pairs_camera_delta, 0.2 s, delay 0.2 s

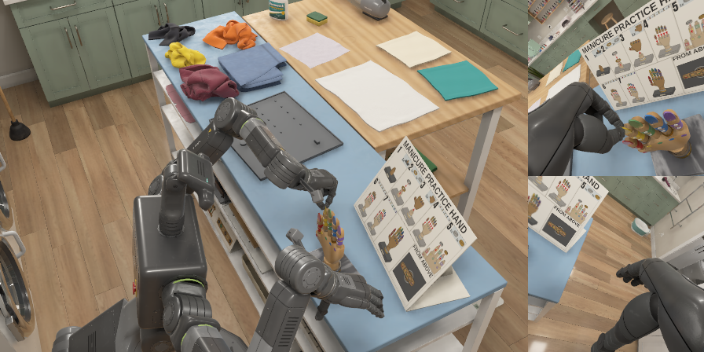R 173 279 1120, 6 73 68, 97 -20 14, 96, tips 15 -12 123, 21 106 124, 4 106 125, -13 107 122, -28 104 102. L 162 77 1422, 12 69 71, -80 49 -34, 0, tips 14 -42 123, 17 -52 125, 6 -44 65, -10 -41 58, -22 -41 52. Base. Camera 1296, -5 -73 -68

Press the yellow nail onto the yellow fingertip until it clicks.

R: position x=+0 y=+0 z=+0 thumb thumb_x=+0 thumb_y=+0 thumb_z=+0 | L: position x=+0 y=+0 z=-1 rotation rx=-0.1 ry=-2.2 rz=-1.8 thumb thumb_x=+8 thumb_y=-37 thumb_z=-22 index index_x=+8 index_y=+35 index_z=-23 middle middle_x=+0 middle_y=-1 middle_z=-1 ring ring_x=-1 ring_y=-1 ring_z=-1 little little_x=+0 little_y=+0 little_z=-1 | base forward=+0 left=+0 turn_left=+0.0
